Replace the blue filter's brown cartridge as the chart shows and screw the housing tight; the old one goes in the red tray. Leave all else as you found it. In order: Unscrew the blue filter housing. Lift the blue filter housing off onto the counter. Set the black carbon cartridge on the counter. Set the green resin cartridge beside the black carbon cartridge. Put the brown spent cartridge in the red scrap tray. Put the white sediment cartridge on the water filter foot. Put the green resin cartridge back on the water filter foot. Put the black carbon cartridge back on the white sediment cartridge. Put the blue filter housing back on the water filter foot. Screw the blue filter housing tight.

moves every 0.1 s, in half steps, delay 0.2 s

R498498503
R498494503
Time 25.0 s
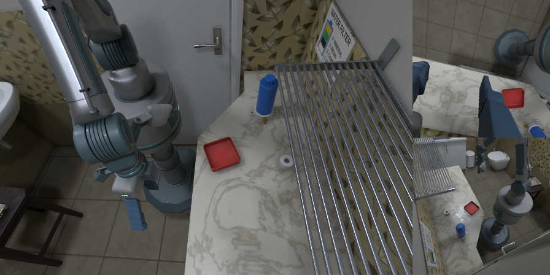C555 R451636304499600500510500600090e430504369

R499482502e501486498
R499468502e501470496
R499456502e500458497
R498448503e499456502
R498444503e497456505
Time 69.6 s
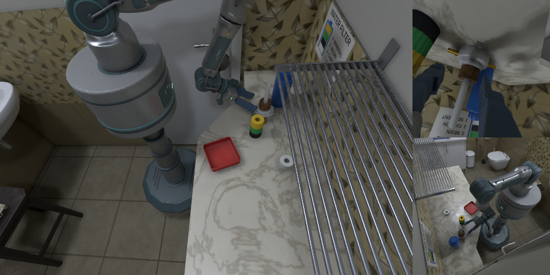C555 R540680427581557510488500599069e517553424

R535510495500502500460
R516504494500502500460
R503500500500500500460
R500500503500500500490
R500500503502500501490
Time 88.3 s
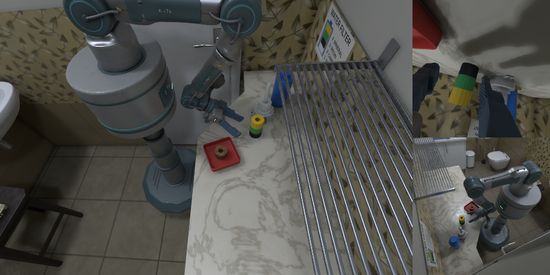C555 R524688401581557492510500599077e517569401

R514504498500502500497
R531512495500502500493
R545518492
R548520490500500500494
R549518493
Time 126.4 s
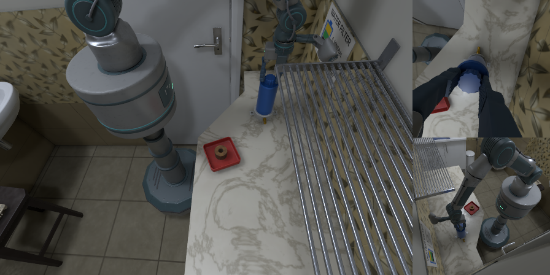C555 R557650418500600501597501475042e502507416

R492498490499558502490
R493498493500540500490
R495498497498518499490
R498498499
hold
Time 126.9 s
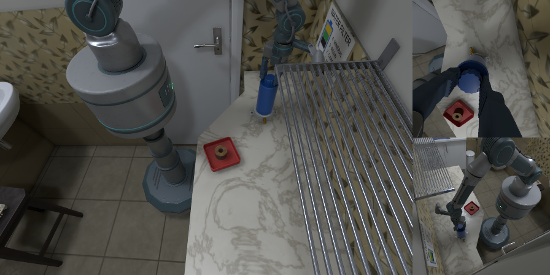C555 R556650416500600500576500435043e501506415

hold
hold
R500498500500502500515
hold
hold
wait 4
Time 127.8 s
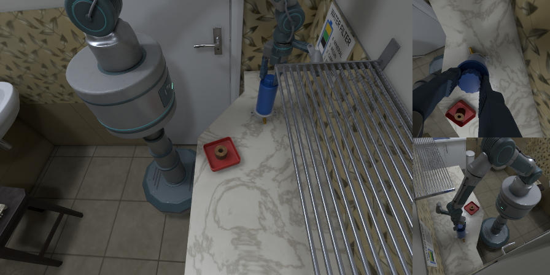C555 R555650416500600500575500433042e501506415

hold
R497492498
R502488494
R502478494
R501466496
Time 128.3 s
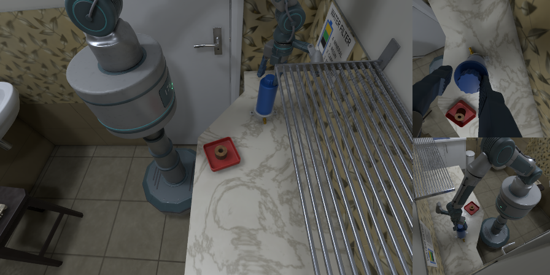C555 R556649416500600500574500433057e501506415

R488450499500490500508
R467436501500470500500
R443434504500446500525
R419442507500422500500
R417456508500420500508
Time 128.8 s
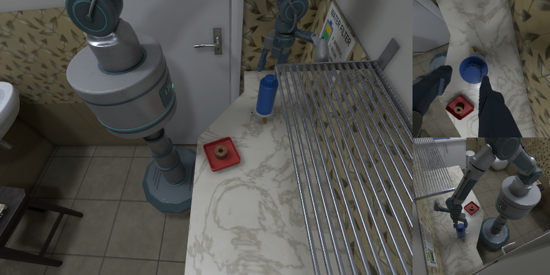C555 R554639416500600500580500440063e495498415

R431468505500436500500
R457480502500460503500
R483490500500482503500
R496498499
hold
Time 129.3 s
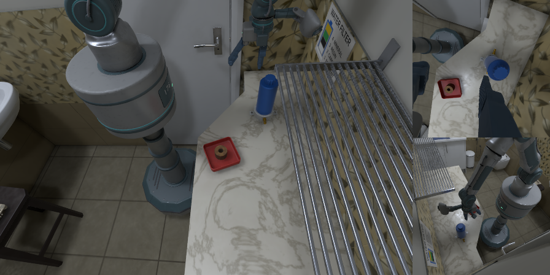C555 R536629417501600500600499496090e482485416

hold
hold
hold
R496498499
hold
hold
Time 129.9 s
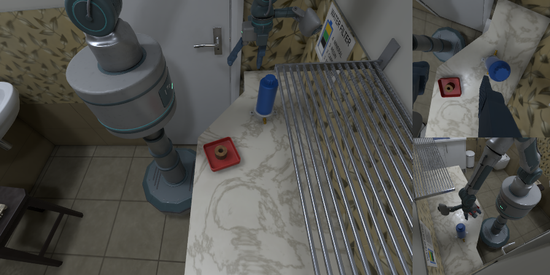C555 R536629417500600500600500498090e482485415

hold
hold
hold
hold
hold
